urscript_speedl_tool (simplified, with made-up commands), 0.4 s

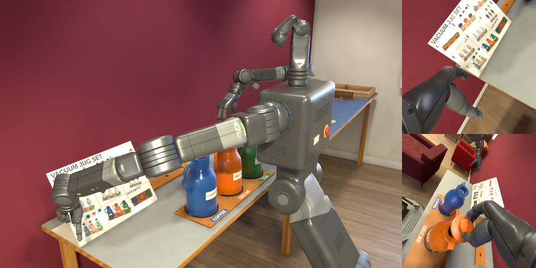R 112 465 1484, 0 100 0, -77 0 -64, 28, tips 15 25 124, 24 68 125, 6 68 125, -10 43 56, -22 42 51. L -416 646 956, 0 100 0, 41 0 -91, 92, tips 15 6 125, 23 -101 125, 6 -100 125, -10 -41 66, -21 -39 59. Base. Camera 811, -1 33 94, 100 2 0

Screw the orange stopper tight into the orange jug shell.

right: speedl(in_tool([-0.001, 0.000, 0.005, 0.00, 0.00, 0.00]), a=5)
right: rq_move(219)
right: set_thumb([0.000, 0.000, 0.000])
right: set_index([0.000, 0.000, 0.000])
right: set_middle([0.000, 0.000, 0.000])
right: set_ring([0.000, 0.000, 0.000])
right: set_little([0.000, 0.000, 0.000])
left: speedl(in_tool([-0.001, -0.002, 0.001, 0.00, 0.00, 0.00]), a=5)
left: rq_move(11)
left: set_thumb([0.000, 0.000, 0.000])
left: set_index([0.000, 0.000, 0.000])
left: set_middle([0.000, 0.000, 0.000])
left: set_ring([0.000, 0.000, 0.000])
left: set_little([0.000, 0.000, 0.000])
set_base([0.000, 0.000, 0.000])
